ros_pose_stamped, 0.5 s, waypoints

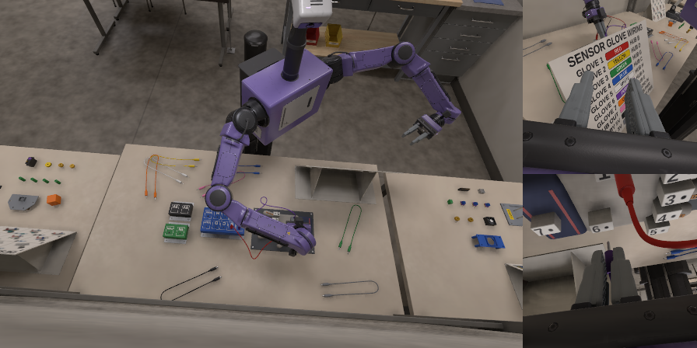R 431 -236 914, -46 42 -79, -68 -73 1, 10. L 499 343 1122, -15 -96 -24, -99 15 0, 38. Base. Camera 553 -604 1960, -33 34 -88, 63 77 6
right_pose: {position: {x: 0.4306, y: -0.2355, z: 0.9142}, orientation: {x: -0.879, y: 0.347, z: 0.306, w: 0.116}}
right_gripper: {position: 0.0102}
left_pose: {position: {x: 0.4987, y: 0.3433, z: 1.1215}, orientation: {x: 0.512, y: -0.599, z: 0.402, w: 0.467}}
left_gripper: {position: 0.0377}
base: {forward: 0.0000, left: 0.0000, turn_left: 0.000}

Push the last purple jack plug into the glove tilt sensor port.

right_pose: {position: {x: 0.4300, y: -0.2368, z: 0.8988}, orientation: {x: -0.880, y: 0.347, z: 0.303, w: 0.118}}
right_gripper: {position: 0.0003}
left_pose: {position: {x: 0.4985, y: 0.3435, z: 1.1215}, orientation: {x: 0.511, y: -0.599, z: 0.402, w: 0.467}}
base: {forward: -0.0001, left: 0.0000, turn_left: 0.000}
